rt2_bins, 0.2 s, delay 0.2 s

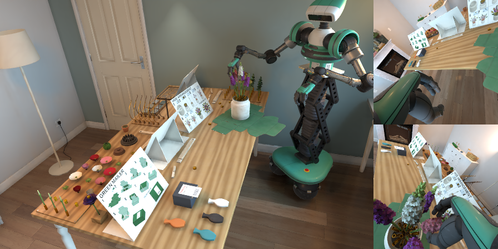R 563 -287 349, -6 22 -97, 100 8 -4, 40, tips 15 19 125, 24 74 125, 6 75 125, -10 40 62, -22 39 57. L 419 319 325, 0 0 -100, -100 0 0, 28, tips 15 -25 124, 24 -68 126, 6 -69 125, -10 -40 66, -21 -39 60. Base. Camera 1609 1595 1152, -26 -83 -50, -93 35 -9

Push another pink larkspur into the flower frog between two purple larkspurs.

0 129 118 161 128 128 128 148 128 128 128 128 128 128 128 128 128 128 128 128 128 128 128 128 128 128 128 128 128 180 128 128 128 128 128 128 128 128 128 128 128 128 128 128 128 128 128 128
